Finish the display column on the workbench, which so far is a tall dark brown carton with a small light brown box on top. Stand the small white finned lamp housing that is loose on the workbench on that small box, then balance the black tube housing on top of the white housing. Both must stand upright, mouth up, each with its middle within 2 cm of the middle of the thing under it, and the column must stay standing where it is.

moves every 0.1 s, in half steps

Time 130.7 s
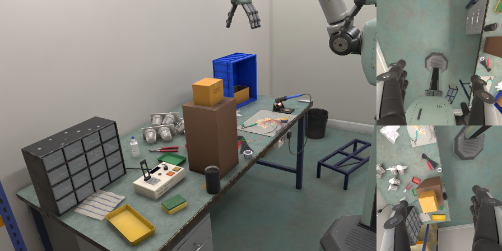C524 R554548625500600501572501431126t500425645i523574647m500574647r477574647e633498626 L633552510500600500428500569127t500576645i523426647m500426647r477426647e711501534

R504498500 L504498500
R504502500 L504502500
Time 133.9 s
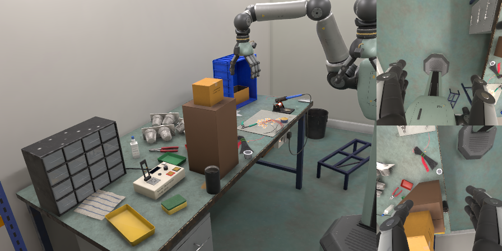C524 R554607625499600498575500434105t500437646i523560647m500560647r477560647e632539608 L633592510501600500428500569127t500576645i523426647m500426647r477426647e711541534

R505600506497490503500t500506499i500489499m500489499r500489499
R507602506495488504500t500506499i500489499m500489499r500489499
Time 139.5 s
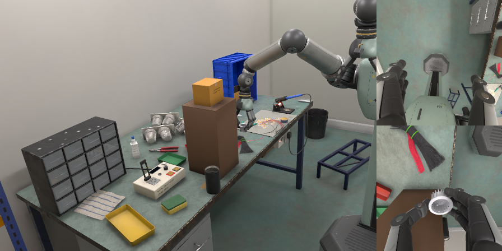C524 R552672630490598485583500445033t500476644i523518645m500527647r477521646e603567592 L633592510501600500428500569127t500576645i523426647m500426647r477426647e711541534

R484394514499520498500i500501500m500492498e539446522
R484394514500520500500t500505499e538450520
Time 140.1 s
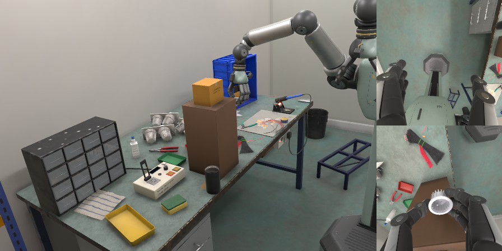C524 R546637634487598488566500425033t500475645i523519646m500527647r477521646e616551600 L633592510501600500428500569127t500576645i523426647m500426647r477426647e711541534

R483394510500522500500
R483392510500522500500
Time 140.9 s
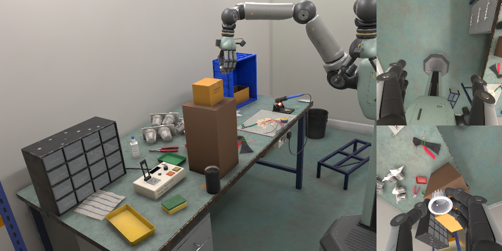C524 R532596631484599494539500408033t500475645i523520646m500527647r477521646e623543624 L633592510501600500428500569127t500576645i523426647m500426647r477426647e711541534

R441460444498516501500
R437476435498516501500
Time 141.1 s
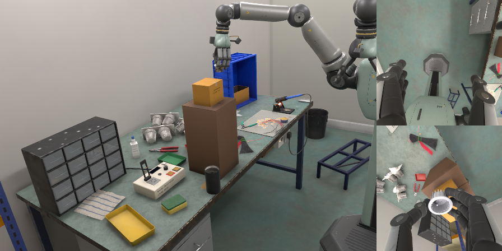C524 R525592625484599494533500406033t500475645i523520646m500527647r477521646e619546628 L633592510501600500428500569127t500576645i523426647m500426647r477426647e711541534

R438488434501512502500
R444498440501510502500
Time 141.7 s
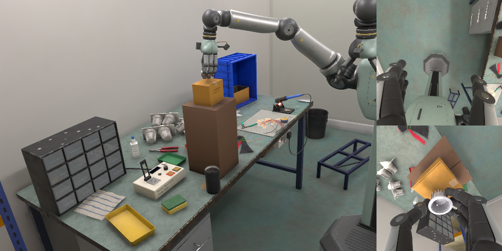C524 R510596611484599496527500404033t500475645i523520646m500527647r477521646e604559624 L633592510501600500428501569127t500576645i523426647m500426647r477426647e711541534

hold
R504500500
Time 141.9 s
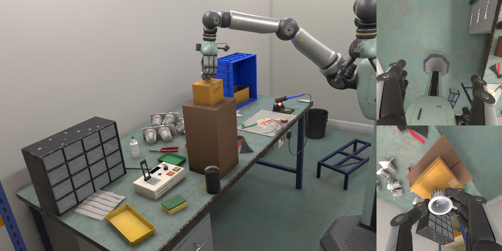C524 R510596610484599495527500404033t500475645i523520646m500527647r477521646e604559623 L633592510501600500428500569127t500576645i523426647m500426647r477426647e711541534

R504498500
hold
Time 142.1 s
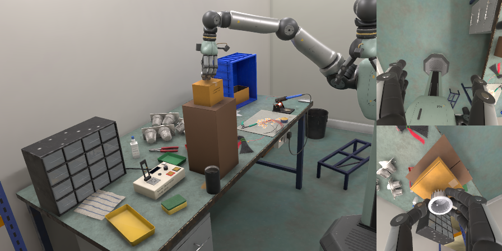C524 R510596610484599495527500404033t500475645i523520646m500527647r477521646e604559623 L633592510501600500428500569127t500576645i523426647m500426647r477426647e711541534

R504498500500502500500
hold
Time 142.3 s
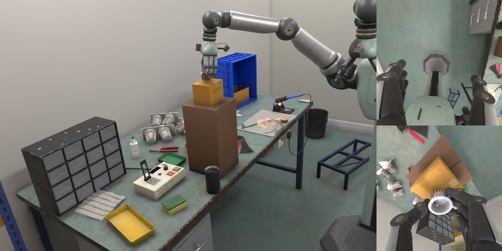C524 R510596610484599495527500404033t500475645i523520646m500527647r477521646e604559623 L633592510501600500428500569127t500576645i523426647m500426647r477426647e711541534

R507500501
R509502500
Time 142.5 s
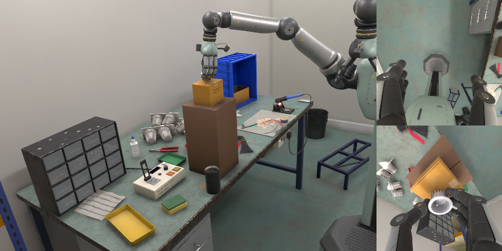C524 R510597610484599496527500404033t500475645i523520646m500527647r477521646e605558623 L633592510501600500428500569127t500576645i523426647m500426647r477426647e711541534

R511506499
R511506499
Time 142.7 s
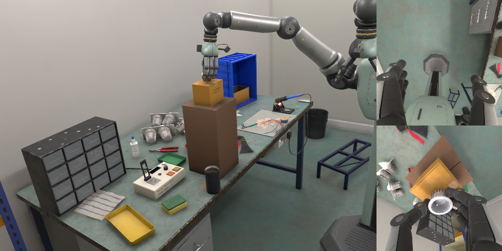C524 R511598610484599495527500404033t500475645i523520646m500527647r477521646e605557623 L633592510501600500428500569127t500576645i523426647m500426647r477426647e711541534

R511508499
R507506501
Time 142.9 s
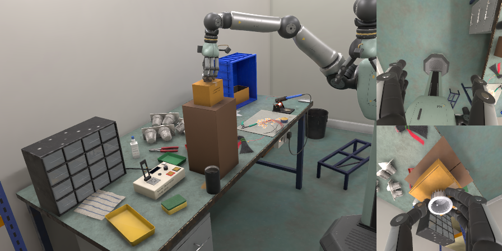C524 R511599610484599496527500404033t500475645i523520646m500527647r477521646e606556622 L633592510501600500428500569127t500576645i523426647m500426647r477426647e711541534

R504504500
R504498500
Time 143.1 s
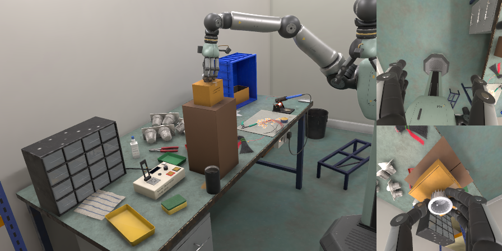C524 R511599610483599495527500404033t500475645i523520646m500526647r477520646e606556622 L633592510501600500428500569127t500576645i523426647m500426647r477426647e711541534

hold
hold
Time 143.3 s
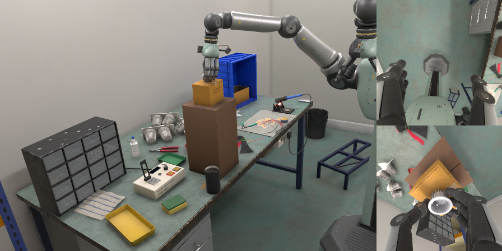C524 R512599610484599495527500404033t500475645i523520646m500526647r477520646e606556622 L633592510501600500428500569127t500576645i523426647m500426647r477426647e711541534

hold
hold
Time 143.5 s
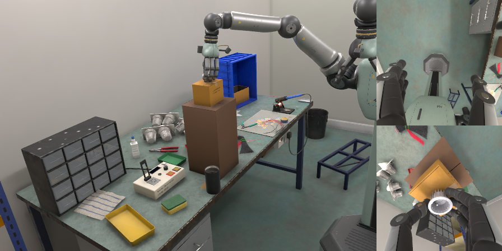C524 R512599610484599495527500404033t500475645i523520646m500526647r477520646e606556622 L633592510501600500428500569127t500576645i523426647m500426647r477426647e711541534

hold
Rt500503499m500494498
Rt500501500m500498500
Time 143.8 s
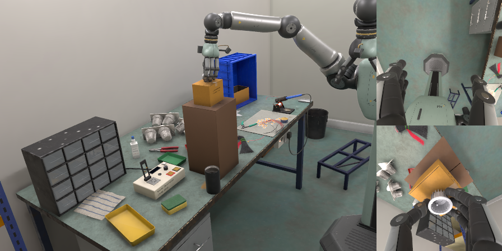C524 R512599610484599495527500404034t500475645i523520646m500527647r477520646e606556622 L633592510501600500428500569127t500576645i523426647m500426647r477426647e711541534

Rt500499500m500501500r500501500
Ri500501500
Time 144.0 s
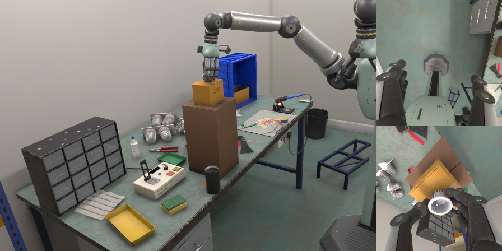C524 R512599610484599495527500404036t500474645i523520646m500528647r477521646e606556622 L633592510501600500428500569127t500576645i523426647m500426647r477426647e711541534

Rt500499500i500502500m500501500r500502500
Rt500499500m500501500r500502500
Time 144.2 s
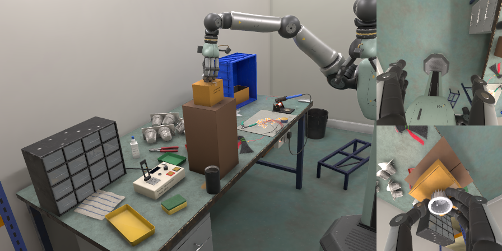C524 R512599610484599495527500404037t500473645i523521646m500528647r477522646e606556622 L633592510501600500428500569127t500576645i523426647m500426647r477426647e711541534

Rt500498500i500503500m500502500r500503500
Rr500502500
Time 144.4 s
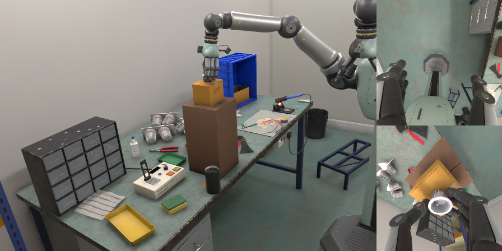C524 R511599610484599495527500404039t500473645i523523646m500529647r477523646e606556622 L633592510501600500428500569127t500576645i523426647m500426647r477426647e711541534

hold
R504494500t500496499i500506500m500504499r500506500
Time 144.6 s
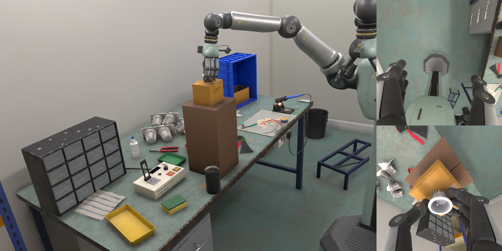C524 R512599610484599496527500404040t500472645i523524646m500530647r477524646e606556622 L633592510501600500428500569127t500576645i523426647m500426647r477426647e711541534

Rt500492500i500510501m500506500r500510501
Rt500490500i500513501m500509500r500512501
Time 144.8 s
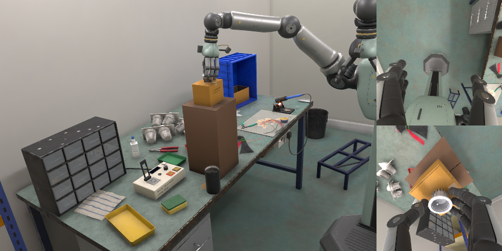C524 R511598610484599496527500404048t500468645i523530646m500533647r477530647e606556622 L633592510501600500428500569127t500576645i523426647m500426647r477426647e711541534

R504496500t500491500m500507500r500510500
Ri500506500m500504500
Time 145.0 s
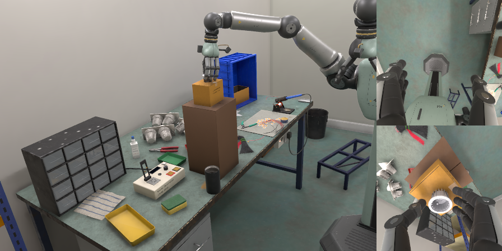C524 R511598610484599495527500404057t500463645i523536647m500538647r477536647e606556622 L633592510501600500428500569127t500576645i523426647m500426647r477426647e711541534

Ri500503500m500501500
hold
hold
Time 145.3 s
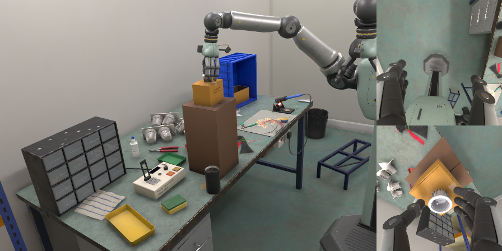C524 R511598610484599495527500404060t500461645i523537647m500538647r477538647e606556622 L633592510501600500428500569127t500576645i523426647m500426647r477426647e711541534

R506500499
hold
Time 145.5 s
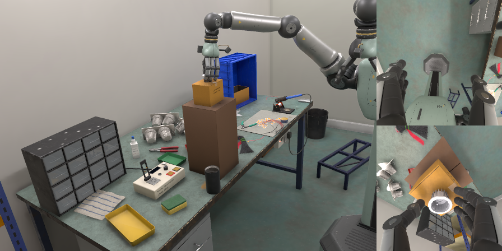C524 R512599610484599495527500404060t500461645i523538647m500538647r477538647e606556622 L633592510501600500428500569127t500576645i523426647m500426647r477426647e711541534

hold
R504494500
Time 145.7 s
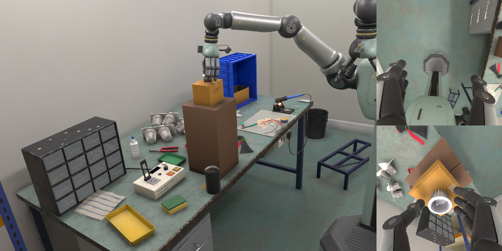C524 R512598610484599496527500404060t500461645i523538647m500538647r477538647e607556622 L633592510501600500428500569127t500576645i523426647m500426647r477426647e711541534

R506482499t500496500i500504500m500503500r500504500
R509470496t500493500i500508500m500507500r500507500
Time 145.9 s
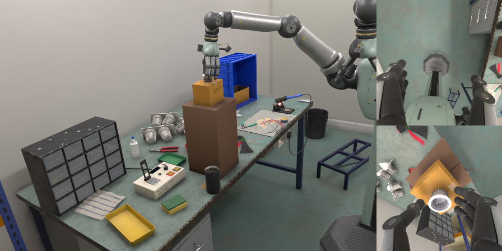C524 R512596610484599496527500404062t500459645i523539647m500539647r477539647e607556622 L633592510501600500428500569127t500576645i523426647m500426647r477426647e711541534

R514460487501498502500t500490500i500510500m500510500r500510500
R521456475503494501500i500508500
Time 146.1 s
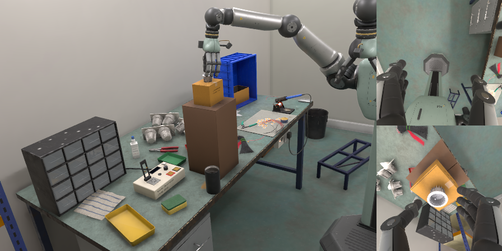C524 R513592608483598496528501404073t500454645i523545647m500546647r477545647e607556622 L633592510501600500428501569127t500576645i523426647m500426647r477426647e711541534

R533462456506488499500t500494500
R542476443510482498500
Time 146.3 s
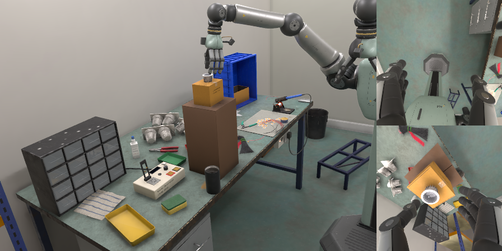C524 R517589603484599498533503406079t500451645i523548647m500548647r477548647e609554620 L633592510501600500428501569127t500576645i523426647m500426647r477426647e711541534

R548492432514474496500
R550504426516470497500e517488450
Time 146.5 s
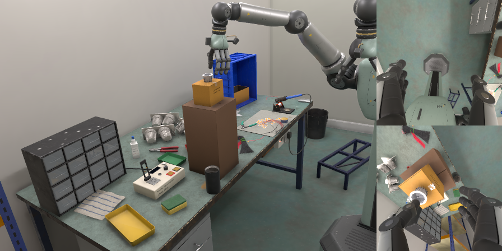C524 R522588595485599502543508410080t500450645i523548647m500548647r477548647e612551616 L633592510501600500428500569127t500576645i523426647m500426647r477426647e711541534

R542518428518470496500e512496446
R531528433518470496500e505504445
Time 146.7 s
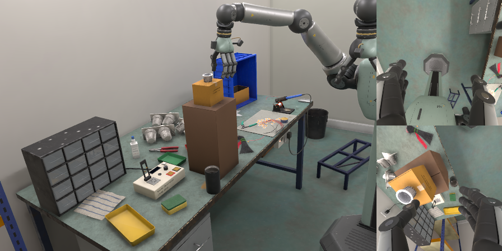C524 R526591588486599507553514416080t500450645i523548647m500548647r477548647e614550610 L633592510501600500428500569127t500576645i523426647m500426647r477426647e711541534

R522536437515468495500
R514542445515468495500
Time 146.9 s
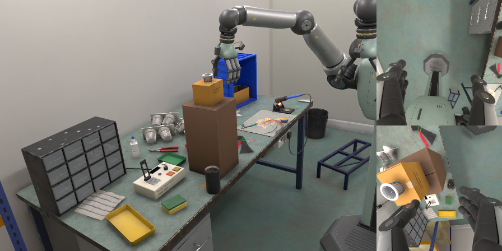C524 R527595581487598512563518424080t500450645i523548647m500548647r477548647e614551604 L633592510501600500428500569127t500576645i523426647m500426647r477426647e711541534

R506548451518468496500
R501550455518470496500
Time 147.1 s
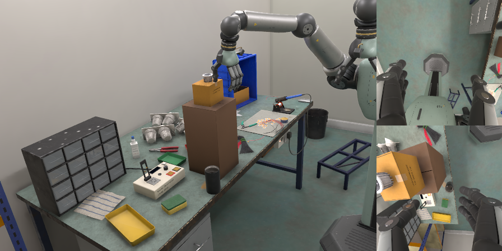C524 R527601576486598517572522434080t500450645i523548647m500548647r477548647e614553598 L633592510501600500428501569127t500576645i523426647m500426647r477426647e711541534

R497552460515470495500
R494552463515468495500
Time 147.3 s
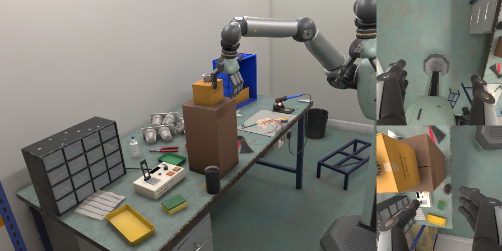C524 R526607572486597521579524444080t500450645i523548647m500548647r477548647e612556593 L633592510501600500428500569127t500576645i523426647m500426647r477426647e711541534

R491554467517468494500
R491554467517470494500e471552465
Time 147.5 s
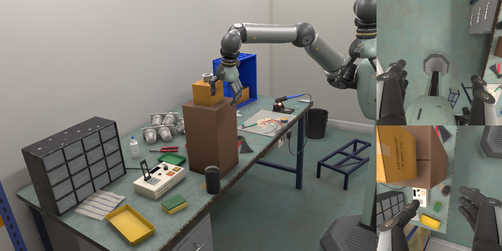C524 R525613568486595526586525455080t500450645i523548647m500548647r477548647e610561588 L633592510501600500428500569127t500576645i523426647m500426647r477426647e711541534

R490556469515468495500e471554467
R491558471515468495500e474554468
